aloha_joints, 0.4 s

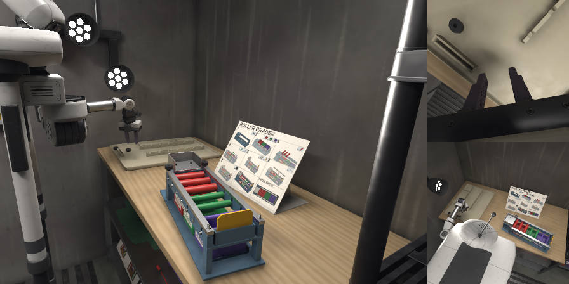R joints -102 90 87 98 98 86 -48, 581 455 103, 12 16 -98, 78 -62 -1, 37. Torso joints 638. Base. Camera 178 -1011 516, 52 81 -27, 85 -53 4
[-1.784, 1.573, 1.513, 1.717, 1.715, 1.495, -0.837, 0.33, 0.638, 0.000, 0.000, 0.000]

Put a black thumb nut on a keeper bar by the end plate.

[-1.699, 1.528, 1.554, 1.381, 1.781, 1.396, -0.769, 0.33, 0.638, 0.000, 0.000, 0.000]
